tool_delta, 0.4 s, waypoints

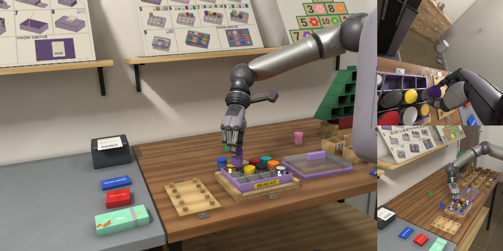R 105 264 708, 0 100 0, -47 0 -88, 15, tips 12 19 104, 13 57 106, 5 37 54, -9 35 49. Base. Camera 367, -2 26 97, 100 7 0

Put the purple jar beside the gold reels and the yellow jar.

R500504504500500500486t501509498i501492498m500500500r500500500 B500500500
